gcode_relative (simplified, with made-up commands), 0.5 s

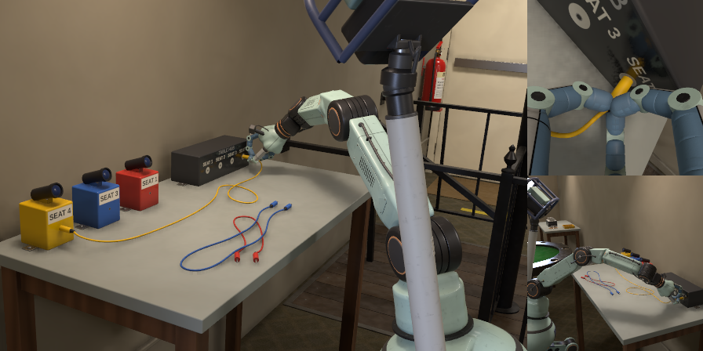R 644 -461 861, 73 -7 -68, 24 -90 36, 1, tips 0 -11 132, 4 2 128, -9 5 133. Base. Camera -239 1185 1336, 43 -86 -27, -88 -46 5

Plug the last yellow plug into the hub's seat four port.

G91 G1 X-12.5 Y-0.2 Z-0.1 A0.0 B0.0 C0.0 S0.0
M100 (thumb) 0.0 -5.6 4.3
M100 (index) 6.7 4.0 7.0
M100 (middle) -7.7 4.0 8.0
M100 (base) 0.3 -0.1 0.0
